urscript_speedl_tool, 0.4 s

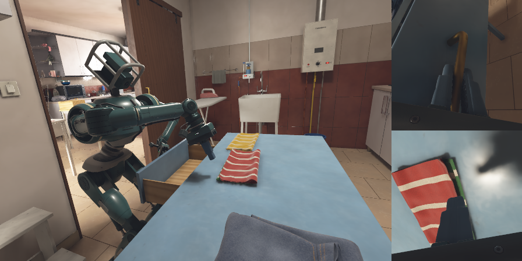R 40 293 704, 38 91 -17, -83 42 36, 0. L -230 475 1101, 19 29 -94, -44 88 18, 12. Base. Camera 1172, -2 25 97, 100 8 0

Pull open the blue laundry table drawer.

speedl(in_tool([0.000, 0.000, 0.000, 0.00, 0.00, 0.00]), a=5) # right
rq_move(255) # right
speedl(in_tool([0.001, 0.001, -0.001, 0.00, 0.00, 0.00]), a=5) # left
rq_move(255) # left
set_base([0.000, 0.000, 0.000])
